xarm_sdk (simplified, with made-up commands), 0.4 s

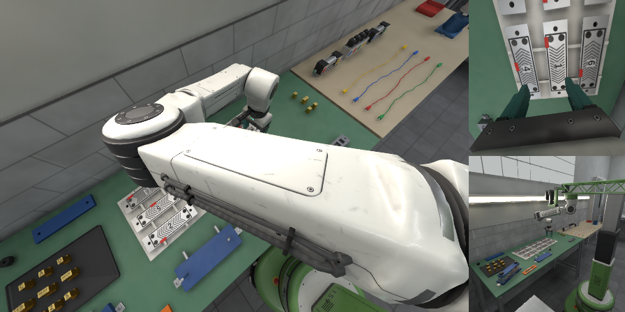R 721 -114 951, -1 0 -100, 99 17 -1, 70. Base. Head -37 66. Camera 490 159 1490, 33 -25 -91, -60 -80 0
arm.set_servo_cartesian([721.3, -113.7, 951.3, -179.6, 0.0, 99.9])
arm.set_gripper_position(633)
base.move(0.0, 0.0, 0.0)
head.move(-37.1, 65.9)

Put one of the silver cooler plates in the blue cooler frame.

arm.set_servo_cartesian([751.1, -95.9, 923.1, -180.3, 0.1, 95.1])
